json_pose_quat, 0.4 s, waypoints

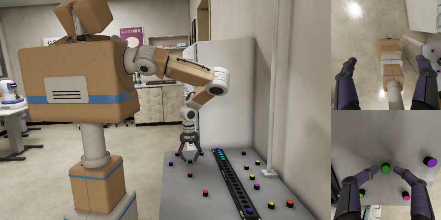R 215 -398 23, 0 0 -100, -26 97 0, 32, tips 0 -25 146, 0 24 147. L 407 48 330, 0 0 -100, 0 -100 0, 126, tips 0 75 146, 0 -74 147. Base. Camera -816 -608 523, 93 29 -22, 29 -96 -6
{"right": {"position": [0.215, -0.398, 0.023], "rotation": [0.002, 0.129, -0.992, 0.000], "gripper": 0.032, "thumb": [0.000, -0.025, 0.146], "index": [0.000, 0.024, 0.147]}, "left": {"position": [0.407, 0.048, 0.330], "rotation": [0.001, -1.000, 0.000, 0.001], "gripper": 0.126, "thumb": [0.000, 0.075, 0.146], "index": [0.000, -0.074, 0.147]}, "base": [0.000, 0.000, 0.000]}

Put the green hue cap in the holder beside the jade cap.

{"right": {"position": [0.215, -0.398, 0.021], "rotation": [0.001, 0.129, -0.992, 0.001], "gripper": 0.026, "thumb": [0.000, -0.021, 0.146], "index": [0.000, 0.019, 0.147]}, "left": {"rotation": [0.001, -1.000, 0.000, 0.002]}}
